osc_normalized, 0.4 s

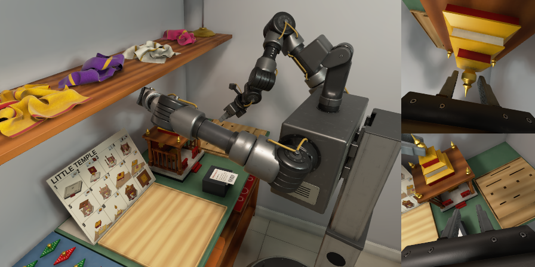R 488 -95 309, 64 -4 -77, -6 -100 0, 34. L 720 -1 321, 9 -81 -58, 99 11 0, 43. Base. Camera -88 866 884, 51 -69 -51, -80 -60 0

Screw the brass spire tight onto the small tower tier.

[0.000, 0.000, 0.000, 0.000, 0.000, 0.000, 0.38, 0.003, -0.001, 0.002, 0.008, -0.005, 0.468, 0.22, 0.000, 0.000, 0.000]
